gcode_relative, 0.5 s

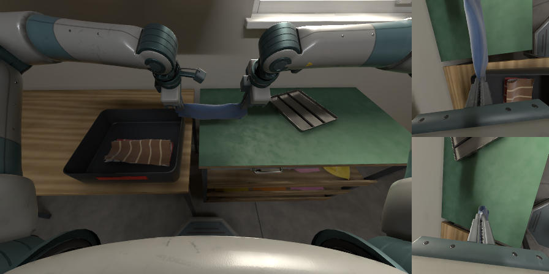R 559 -149 203, 42 0 -91, -91 -1 -42, 4. L 554 98 203, 42 0 -91, -91 -2 -42, 4. Base. Head 0 52. Camera 131 0 552, 61 0 -79, 0 -100 0

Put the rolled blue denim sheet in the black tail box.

T1 G91 G1 X10.4 Y58.7 Z0.7 A0.3 B-1.0 C0.2 S0.0
T2 G91 G1 X10.4 Y59.3 Z0.5 A0.0 B-1.1 C-0.2 S0.1
